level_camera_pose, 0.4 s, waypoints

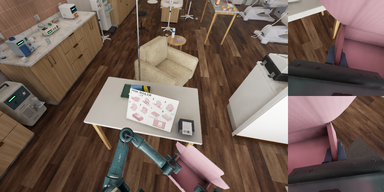R 378 1009 82, 40 84 38, 69 0 -72, 9. L 217 1009 246, 40 83 38, 68 1 -73, 9. Base. Camera 1929, 0 76 64, 100 0 0
R595752270540584538569500428009 L554752312540583538568501427009 B500500500

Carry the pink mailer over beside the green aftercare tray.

R595752270540584537569500428007 L554752312540583538568501427007 B499502499
